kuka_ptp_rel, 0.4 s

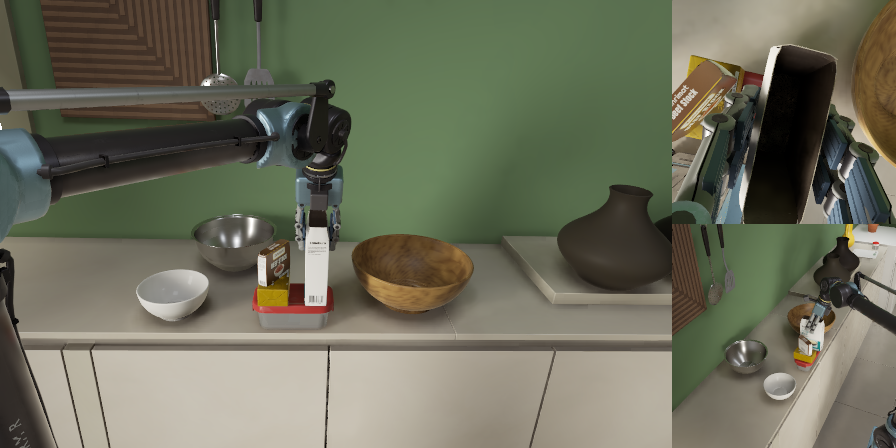R joints 36 -4 92 12 74 -38, 755 -298 206, 33 0 -94, 0 -100 0, 47. Camera -113 -283 591, 92 -6 -38, -5 -100 4

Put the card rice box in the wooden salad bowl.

PTP_REL {A1 1.86, A2 3.24, A3 -6.18, A4 -0.58, A5 -1.62, A6 3.07}
GRIP(43.9)
